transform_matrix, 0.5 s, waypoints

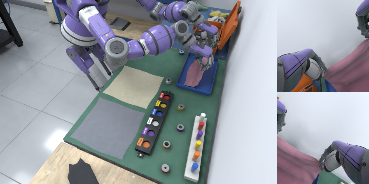R 654 -107 144, 24 0 -97, 97 0 24, 0, tips 16 42 123, 21 57 125, 4 55 124, -12 52 122. L 652 93 136, 24 0 -97, -97 0 -24, 0, tips 15 -42 123, 21 -55 125, 4 -54 125, -13 -51 122. Base. Camera 649 -899 731, -27 63 -73, 92 39 0
right matrix: -0.003 0.972 0.237 0.654 1.000 0.003 0.003 -0.107 0.003 0.237 -0.972 0.144; gripper: 0.000; thumb: 0.016 0.042 0.123; index: 0.021 0.057 0.125; middle: 0.004 0.055 0.124; ring: -0.012 0.052 0.122
left matrix: 0.000 -0.971 0.241 0.652 -1.000 0.000 0.002 0.093 -0.002 -0.241 -0.971 0.136; gripper: 0.000; thumb: 0.015 -0.042 0.123; index: 0.021 -0.055 0.125; middle: 0.004 -0.054 0.125; ring: -0.013 -0.051 0.122
base: 0.000 0.000 0.000

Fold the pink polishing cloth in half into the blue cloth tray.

right matrix: -0.003 0.971 0.240 0.689 1.000 0.002 0.004 -0.107 0.003 0.240 -0.971 0.108; thumb: 0.017 0.048 0.121; index: 0.021 0.051 0.123; middle: 0.004 0.054 0.123
left matrix: 0.001 -0.966 0.257 0.687 -1.000 -0.001 -0.003 0.093 0.004 -0.257 -0.966 0.100; thumb: 0.016 -0.047 0.120; index: 0.020 -0.051 0.123; middle: 0.004 -0.053 0.124
